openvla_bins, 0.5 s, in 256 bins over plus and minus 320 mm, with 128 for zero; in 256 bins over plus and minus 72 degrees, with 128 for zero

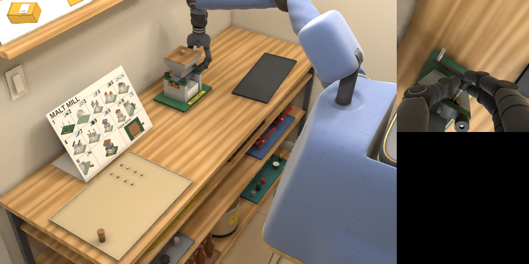R 1 -321 2292, -1 78 63, 100 5 -4, 7, tips 0 -16 176, 15 10 177, -15 17 178. Base. Camera 1297, 1 -78 -63

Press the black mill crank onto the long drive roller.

128 128 127 128 128 128 0 128 128 128 128 128 128 128 128 128 128 128 128
